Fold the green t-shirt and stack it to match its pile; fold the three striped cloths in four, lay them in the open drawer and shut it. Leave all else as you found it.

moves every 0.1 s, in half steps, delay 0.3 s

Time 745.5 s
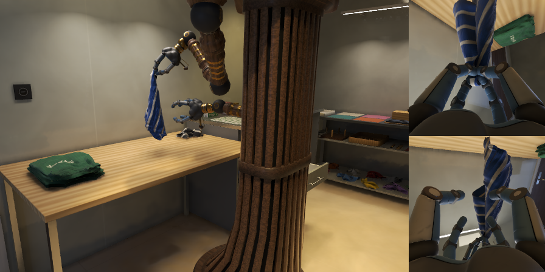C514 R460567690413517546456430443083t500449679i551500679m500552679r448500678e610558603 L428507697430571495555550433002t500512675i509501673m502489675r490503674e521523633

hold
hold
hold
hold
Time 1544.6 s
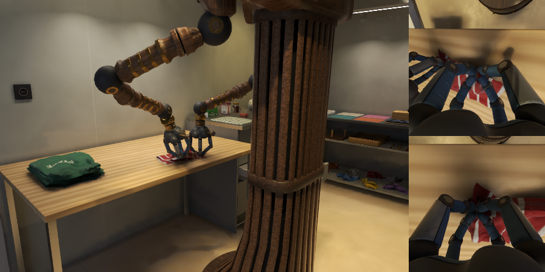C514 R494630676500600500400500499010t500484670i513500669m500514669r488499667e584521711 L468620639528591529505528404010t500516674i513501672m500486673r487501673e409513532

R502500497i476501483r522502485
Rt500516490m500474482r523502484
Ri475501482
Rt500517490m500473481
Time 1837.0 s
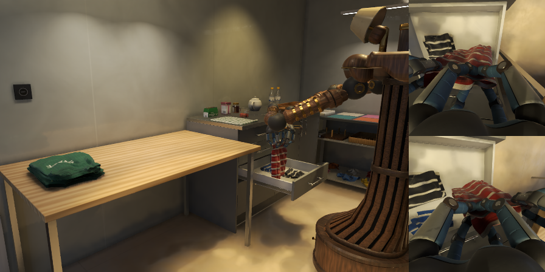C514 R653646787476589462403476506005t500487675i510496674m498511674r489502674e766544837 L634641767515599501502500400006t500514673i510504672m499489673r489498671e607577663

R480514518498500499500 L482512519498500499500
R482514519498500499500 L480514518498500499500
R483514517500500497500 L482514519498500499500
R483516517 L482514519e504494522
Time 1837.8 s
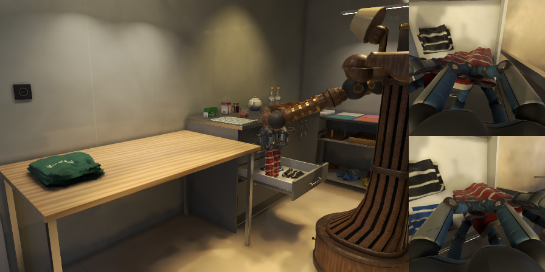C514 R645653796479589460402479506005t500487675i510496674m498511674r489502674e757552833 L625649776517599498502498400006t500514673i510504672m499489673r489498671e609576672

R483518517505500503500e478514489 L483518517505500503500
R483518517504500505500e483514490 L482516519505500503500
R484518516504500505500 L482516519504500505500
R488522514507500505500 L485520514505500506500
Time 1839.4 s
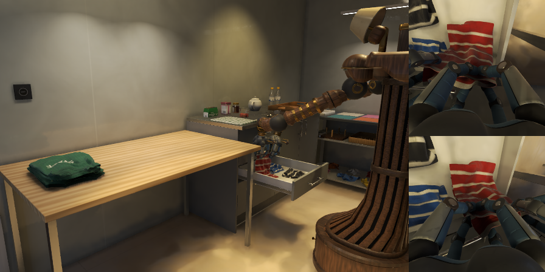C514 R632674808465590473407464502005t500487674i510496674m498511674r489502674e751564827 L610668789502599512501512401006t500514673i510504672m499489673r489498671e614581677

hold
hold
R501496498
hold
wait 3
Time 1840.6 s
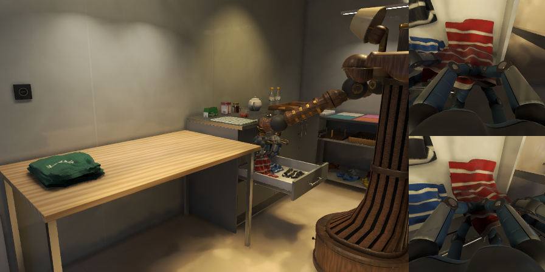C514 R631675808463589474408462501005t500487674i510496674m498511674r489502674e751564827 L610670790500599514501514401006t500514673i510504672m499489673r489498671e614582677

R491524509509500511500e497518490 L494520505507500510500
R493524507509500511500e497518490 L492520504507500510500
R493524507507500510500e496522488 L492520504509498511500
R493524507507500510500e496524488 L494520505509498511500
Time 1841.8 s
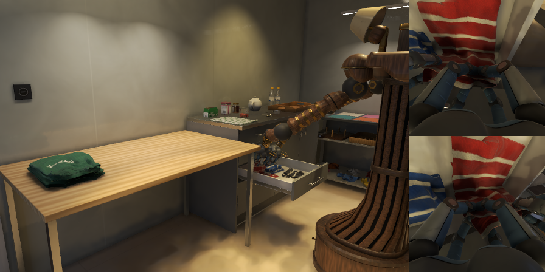C514 R626692812443582490419442492005t500487674i510496674m498511674r489502674e753575823 L607685791477592532497532405006t500514673i510504672m499489673r489498671e619593669

R513508485503500502500e511514495 L519514479501500506500
R512508484505500503500 L521514481502498504500
R512508484502500504500 L521514481502498504500
R512508486502500504500 L521514481501500506500
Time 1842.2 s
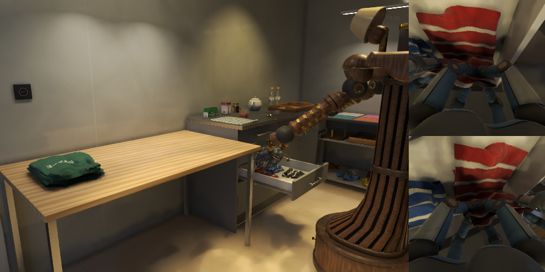C514 R629695810440580493421440490005t500487674i510496674m498511674r489502674e757580822 L611689788473590534495534406006t500514673i510504672m499489673r489498671e620597664

R512506486503500502500 L520514482501500506500
R512508486503500502500 L519514484
R511508491 L516516484502500501500
R511510488500500503500 L515516486503500502500
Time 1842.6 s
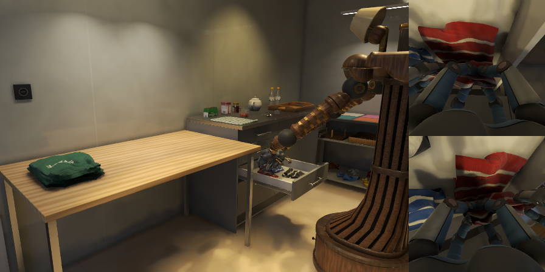C514 R631697807438578495422438488005t500487674i510496674m498511674r489502674e762585820 L616692784470589535495535406006t500514673i510504672m499489673r489498671e623601660

R511510488 L515516486
R511510488503500502500 L516516484e506508495
R511510488 L513516485502500501500e506508495
R511510488502500501500 L515516486e510510493
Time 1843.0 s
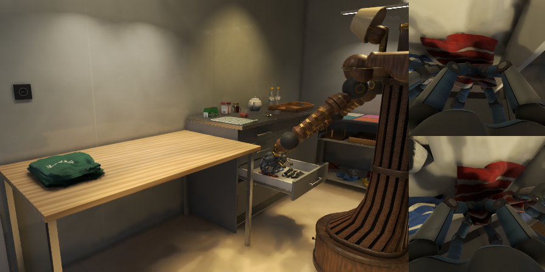C514 R633700805437578496423437488005t500487674i510496674m498511674r489502674e766590819 L619696781468588536494536407006t500514673i510504672m499489673r489498672e626604657

R511508491502500501500 L515516486502500501500e512510494
R507504493 L509508491e507506497
Le500502503
L501498498
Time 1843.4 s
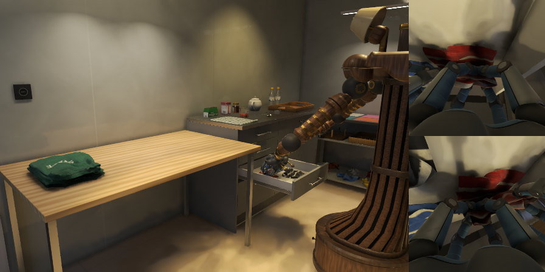C514 R635702803436577497424436487005t500487674i510496674m498511674r489502674e769594816 L622700778468587537494537407006t500514673i510504672m499489673r489498672e627607654

hold
hold
R502500497503502500500 L500504500500500503500
R503500495507504500500 L500508500502500504500
R502500497 L501506498
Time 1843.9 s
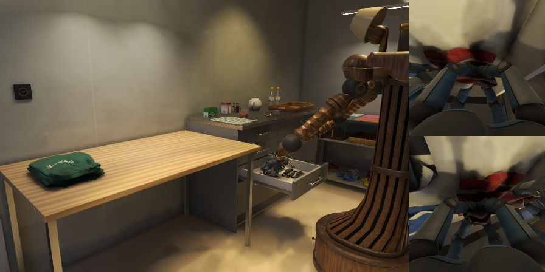C514 R636703802436577497424436486005t500487674i510496674m498511674r489502674e770596816 L623701777467587537494538408006t500514673i510504672m499489673r489498672e628607653

R500500500t500520486i470504477m502470476r531498477
R501502498t500516489i476504482m502475481r525498482 L501500498
R502502497501500498500t500514491i478504485m502477484r523498485 L501502498t500482488i474496480m501528479r526502481
R504500498t500510494i485504490m502484489r516498490 Lt500487492i480496486m501522485r520502487
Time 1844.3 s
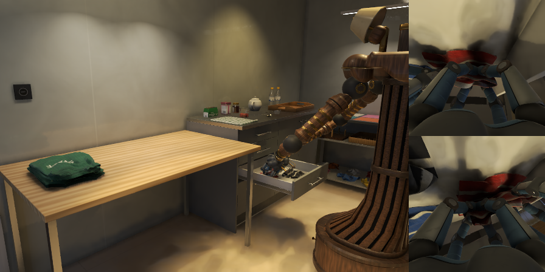C514 R636703802436577500424437486005t500487674i510496674m498511674r489502674e772599813 L623702777466586538493538408006t500514673i510504672m499489673r489498672e629608653

R502498497500500500500t500499501i501504500m502500499r500498500 L502498497t500488493i483496488m501519487r518502489
R505498496t500490504i513504505m502512504r488498505 L503498495t500493496i490496493m501512492r511502494
R505498496i514504505m502512505 L505498496t500503502i504496502m501498501r497502502
R506498495t500486503i518502505m501515504r483499505 L506498495t500512504i516496506m501486505r484502506
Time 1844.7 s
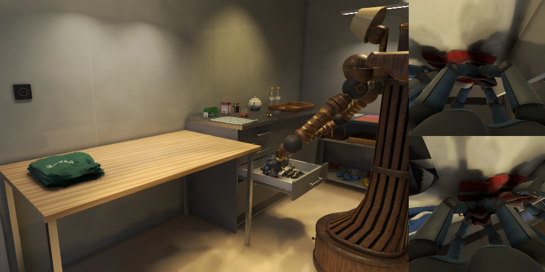C514 R636703802437577501423437485006t500486675i510496674m498512674r488502674e772599813 L623703777466586538493538408006t500514674i510504672m499488673r489498672e629609653

R506498492t500496501i507500502m500506502r494500502 L507498493t500511505i516496507m500486506r484502507
R509496491t500494500i507500500m500507500r493500500 L509498491t500514503i520498505m500483504r482501505
R510496490t500499500i501500500m500502500r499500500 L511498491t500504501i507499502m500493502r493500502
R511496488t500494500i505500500m500506500r494500500 L513496489t500506500i507500500m500493500r493500500
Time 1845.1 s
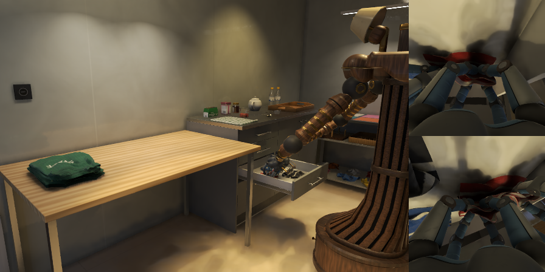C514 R637703801437577501423437486028t500476679i523500679m500523679r477500679e773600813 L624703776466586538493538408014t500518676i514502674m500485675r486499674e629609652

R514496488i504500500 L512496486
R515496486 L513496485
R514498483 L516498484
R516498484 L516498484
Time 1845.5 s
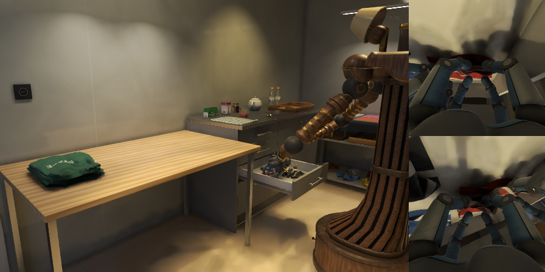C514 R639703799437577501423437486038t500471679i529500679m500529679r472500679e776601812 L625703775466586538493538408039t500529679i530500679m500471679r471500679e630610650

R517496483 L516496484e501500491
R517494483 L516494484e499500492
R517492483 L517492483e500500490
R517488483 L517488483e499500487
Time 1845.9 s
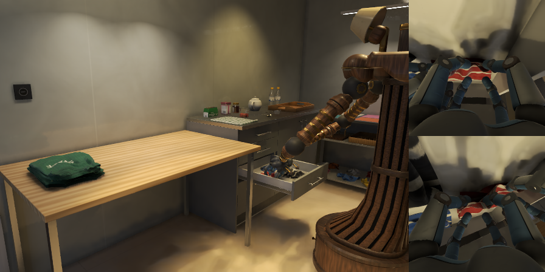C514 R642703796437577501423437486046t500467679i532500679m500533679r467500679e780603811 L629702771466586538493538408045t500533679i533500679m500467679r467500679e631610647

R515482486 L515482486e498498489
R510488490 L510488490e498498496
Le499500502
hold
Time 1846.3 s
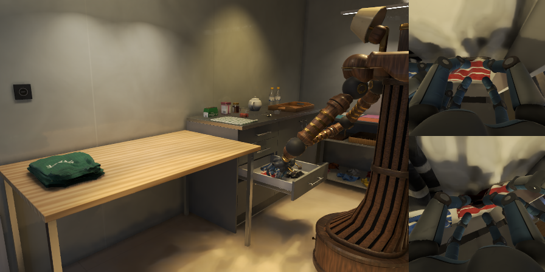C514 R646701792436577501424437486046t500467679i532500679m500533679r467500679e784604810 L633700767466586538493538408045t500533679i533500679m500467679r467500679e631610644

hold
R507480497499502494500e488480516 L501482498499500494500
R513464495496504488500 L500466497495502489500
R513458495496504485500 L497460498495502487500
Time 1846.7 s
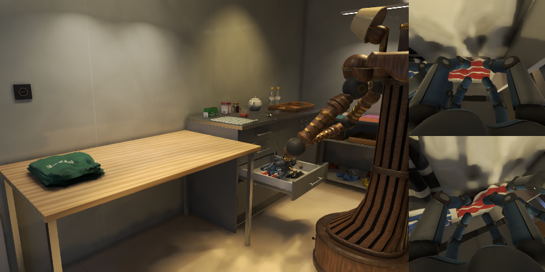C514 R647700791437577501423437486046t500467679i532500679m500533679r467500679e786605810 L634699766466586538493538408045t500533679i533500679m500467679r467500679e630610643

R512460494496504485500 L500462497495502487500
R512460496497504483500 L498462496495504487500
R512460496497502483500 L498460499493504485500
R505458503494502481500 L488458506492502484500
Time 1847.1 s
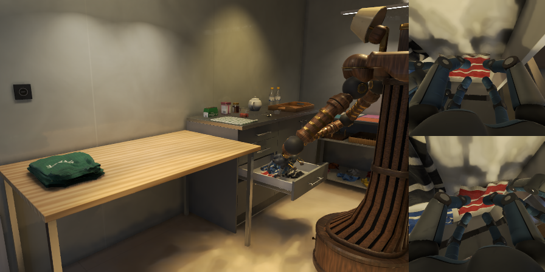C514 R649694790442582501419443489046t500467679i532500679m500533679r467500679e784599815 L634694766472589536495536407045t500533679i533500679m500467679r467500679e627607642

R496454512493504478500 L482456512491502481500e469464527
R494452515495504477500 L478454514489502480500e466460530
R494452515493502475500 L478454517489502480500e471464534
R495452514493502475500 L478454517489502480500e476466534
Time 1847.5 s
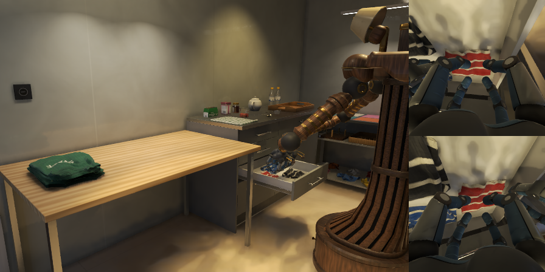C514 R652685790453588499412454493046t500467679i532500679m500533679r467500679e780591820 L633685766483593532497532405045t500533679i533500679m500467679r467500679e622602643

R496456512493502478500 L478456514490500483500
R497472508496502488500 L490472507495500489500
L499490502
L501498498500500500500
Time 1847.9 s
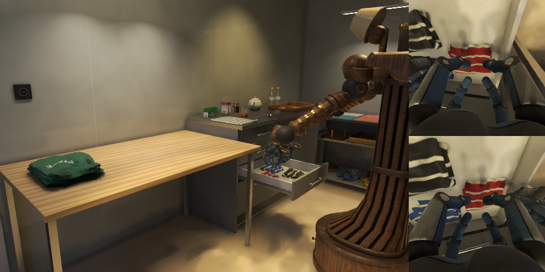C514 R651675794470595496405470497046t500467679i532500679m500533679r467500679e768580826 L628675769498597524500524403045t500533679i533500679m500467679r467500679e615593650

hold
hold
hold
hold
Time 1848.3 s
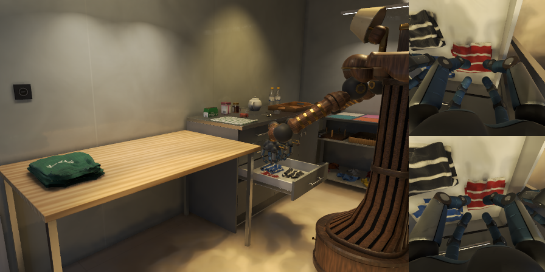C514 R651672795476597494403475498046t500467679i532500679m500533679r467500679e765577826 L627672770503598522501522402045t500533679i533500679m500467679r467500679e614591652

R501500498
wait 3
B500497500
B501486500
B501471501
B502458501
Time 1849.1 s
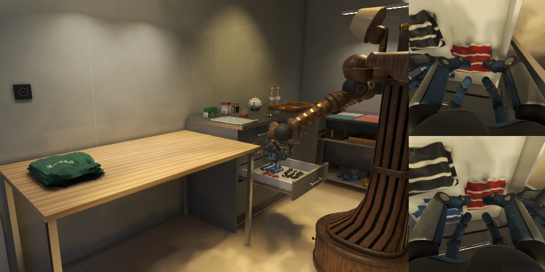C514 R651672795475597495403475498046t500467679i532500679m500533679r467500679e765577826 L627672770502598522501522402045t500533679i533500679m500467679r467500679e614591652

B502448501
B502443501
B502444501
R500498497 B503449501
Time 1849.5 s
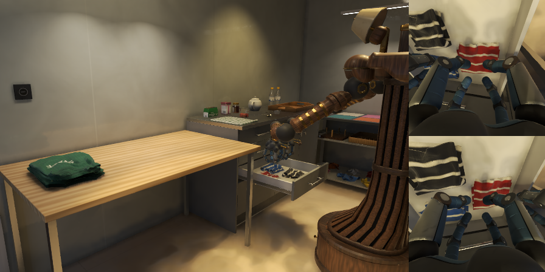C514 R658672802476597495403476498046t500467679i532500679m500533679r467500679e773577835 L634672778503597522501522403045t500533679i533500679m500467679r467500679e622591660

B502458501
B501470501
L498498496 B501484500
hold
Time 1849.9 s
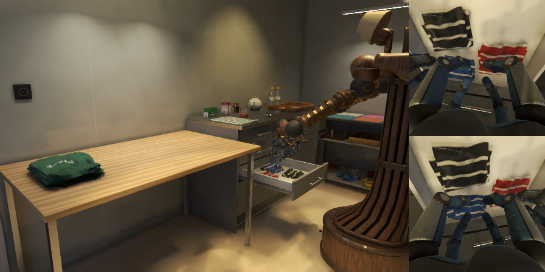C514 R675672821475597494403475498046t500467679i532500679m500533679r467500679e789577853 L651672797502598522501522402045t500533679i533500679m500467679r467500679e638591678

hold
hold
hold
hold
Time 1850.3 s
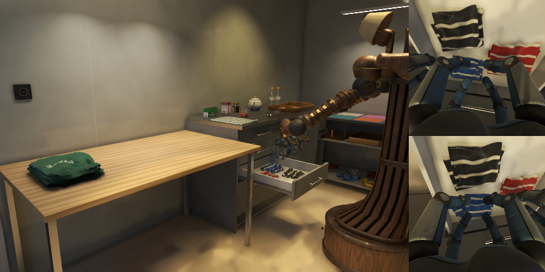C514 R680672828475597494403475498046t500467679i532500679m500533679r467500679e794577860 L657672803502598522501522402045t500533679i533500679m500467679r467500679e644591684

hold
hold
hold
hold
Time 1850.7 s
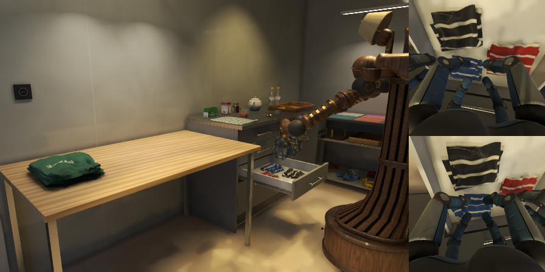C514 R680672827476597494403475498046t500467679i532500679m500533679r467500679e794577859 L656672802502598522501522402045t500533679i533500679m500467679r467500679e644591684

R502500511t500495500i505500500m500505500r495500500 L502500511t500506500i505500500m500494500r495500500
R503502524501500498500t500498500i502500500m500502500r498500500 L501502523t500503500i503500500m500497500r497500500
R503504527t500493500i507500500m500507500r493500500 L503504527t500507500i508500500m500492500r492500500
R501504526503500500500t500499500i502500500m500502500r498500500 L501504526t500502500i503500500m500497500r497500500
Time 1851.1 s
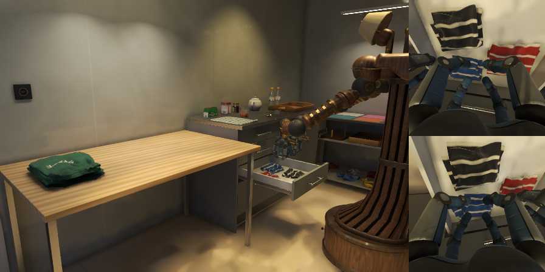C514 R680672827476597494403475498046t500467679i532500679m500533679r467500679e794577859 L656672803502598522501522402045t500533679i533500679m500467679r467500679e644591684

R503502527503502500500t500494500i507500500m500507500r493500500 L501504526t500507500i507500500m500493500r493500500
R503502527501500498500t500499500i502500500m500502500r498500500 L503504524502502501500t500502500i502500500m500498500r498500500
R503502527502500497500t500493500i507500500m500507500r493500500 L504504525t500507500i507500500m500493500r493500500
R503502524t500490500i511500500m500511500r490500500 L501502523t500511500i511500500m500489500r489500500
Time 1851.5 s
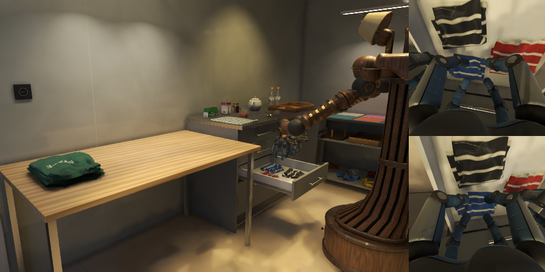C514 R680673833476597495403476497057t500462679i538500679m500538679r462500679e794577860 L656673808502598522501522402058t500539679i539500679m500461679r461500678e645591690

R501500513t500486500i514500500m500514500r486500500 L501500513500500500500t500512500i513500500m500487500r487500500
L500498503
hold
hold
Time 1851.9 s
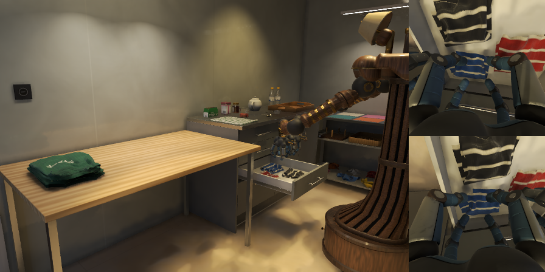C514 R680674839478598497402478497070t500455679i544500679m500544679r456500679e794576860 L656674814502597522500522402072t500546679i545500679m500455679r455500679e645591695

hold
hold
R502498501
L502500501
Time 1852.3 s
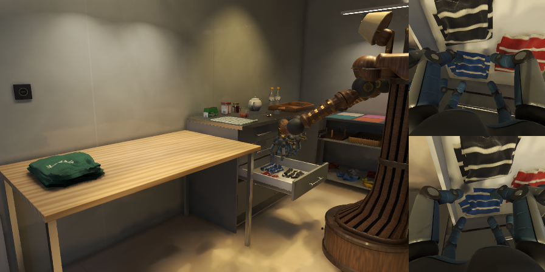C514 R680674839478598497402478498090t500445679i555500679m500555679r445500679e794576860 L656674814502598522500522402089t500554679i555500679m500445679r445500679e646591696

hold
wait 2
R501502506t500502499i499500499m500498499r502500499 L496514509496500502500t500496500i496500500m500504500r504500500
R498506513t500508498i490500497m500489497r511500497 L489530522492500501500t500493498i490500498m500509498r509500498
R497508515498502499500t500503500i498500500m500497500r503500500 L488538528490498500500t500498500i498500500m500502500r501500500
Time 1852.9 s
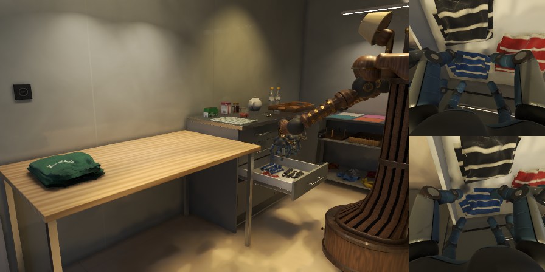C514 R680674840478598497402478498090t500445679i555500679m500555679r445500679e795576860 L656674815502598522500522402089t500554679i555500679m500445679r445500679e646591696

R497508515t500506501i494500501m500494501r506500501e484496498 L488538528492498501500t500496500i495500500m500505500r504500500e514492559
R497506515498500499500t500503501i493500501e484496498 L489536526492500504500t500497501i497500501r503500501
R498504513500500497500t500506500i494500500m500494500r507500500 L487534525492500504500t500494500i493500500m500506500r507500500
R498506513t500506500i491500500m500495500r506500500 L488534524492498501500t500490500i490500500m500510500r511500500
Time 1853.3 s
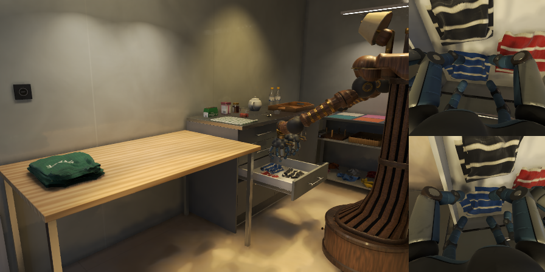C514 R680676842478598496402478498078t500450678i549500677m500548677r451500678e794576860 L654680819502599517501517401079t500549678i549500678m500451678r451500678e648591704

R497506515498500499500t500505500i496500501m500495500r506500500 L488536524492498501500t500493498i489500497m500510497r510500497
R496508517498500496500t500505500i496500500m500495500r505500500 L492542521490500503500t500483493i476500490m500525490r524500490
R494508515499500494500t500505500i496500500m500495500r506500500 L496546517492500501500t500498501i498500501m500501501r501500501
R492508514502500494500t500503499i498500499m500497499r503500499 L496548512492500501500t500501502i503500503m500498503r498500503
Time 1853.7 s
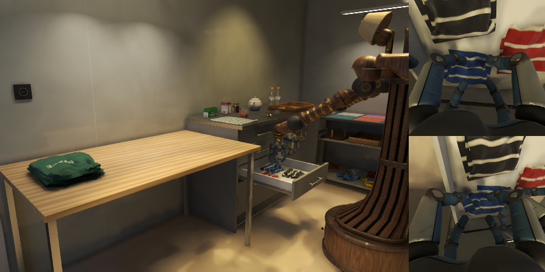C514 R679677845480598496402480499069t500456679i543500678m500545679r456500679e792576860 L651689825501600510502510400068t500544679i544500679m500456678r456500678e652589717

R494508513502500494500t500508497i487500496m500488496r513500496 L497544510493500503500t500505503i506500504m500494504r494500504
R495504507t500502500i498500500m500498500r501500500 L501526506496500502500t500492497i489500496m500511496r511500496
Rt500504499i494500498m500494498r506500498 Lt500499500i498500500m500501500r501500500
Rt500508497i489500495m500488495r512500495 Lt500495499i493500498m500507498r507500498
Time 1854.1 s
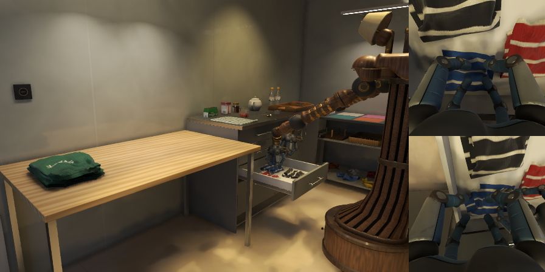C514 R678680849484599495401484499058t500462679i539500679m500539679r462500679e788576858 L649700829501600502501502400050t500536678i533500677m500466677r465500677e660590731

Rt500498501i503500501m500502501r497500501 Lt500505502i508500503m500493503r493500503
Lr494500503
Rm500509504 Lt500504502
L501502498
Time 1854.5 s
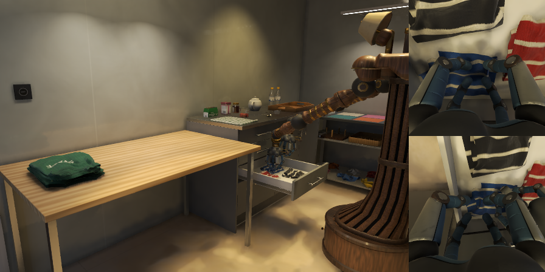C514 R677681850485599495401485499048t500466678i533500677m500534677r467500677e786576858 L649703830500600500501500400043t500533677i529500676m500470676r469500676e664590735

Ri502500501 L501506498r499500500
L501504498
L501500498
hold
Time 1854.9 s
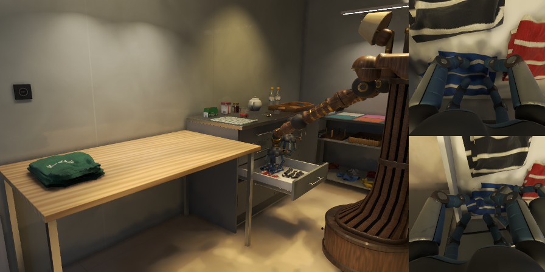C514 R677681850485599495401485499053t500463679i535500678m500536678r464500678e786576858 L649703830500600500501500400052t500537679i536500678m500464678r464500679e664590735

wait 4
L501496496
hold
hold
hold
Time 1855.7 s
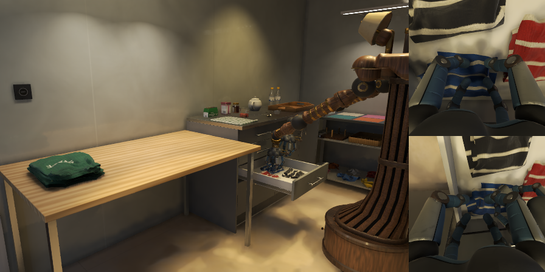C514 R677680850485599495401485499054t500463679i537500679m500536679r464500679e786576858 L649705830500600500501500400053t500537679i536500678m500464678r463500679e664591735

L501502498
L501506498
hold
hold
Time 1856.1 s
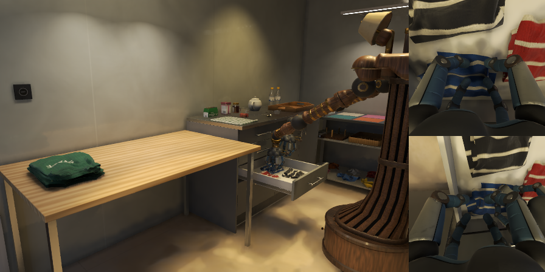C514 R677680850485599495401485499054t500463679i537500679m500536679r464500679e786576858 L649705829500600500501500400053t500537679i536500678m500464678r463500679e664591735

hold
L501502498
L501506498
hold
hold
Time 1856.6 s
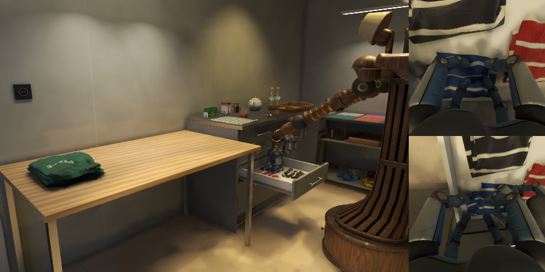C514 R677680850485599495401485499054t500463679i537500679m500536679r464500679e786576858 L649706829500600500501500400053t500537679i536500678m500464678r463500679e665591735

hold
L500502497
L500506497
hold
hold
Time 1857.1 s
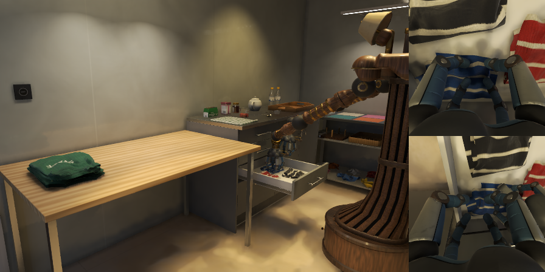C514 R677680850485599495401485499054t500463679i537500679m500536679r464500679e786576858 L649707830500600500501500400053t500537679i536500678m500464678r463500679e666591736

L501498498
hold
hold
L502502497
L502506497
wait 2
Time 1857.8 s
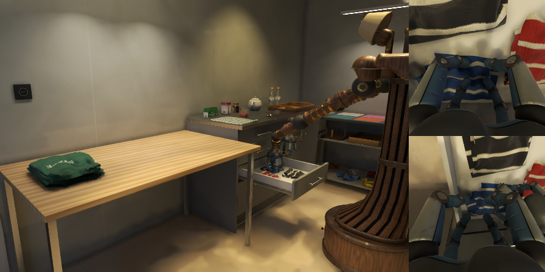C514 R677680850485599495401485499054t500463679i537500679m500536679r464500679e786576858 L649708830500600500501500400053t500537679i536500678m500464678r463500679e666592736

hold
L501502498
L501506498
hold
L501500496m500499501
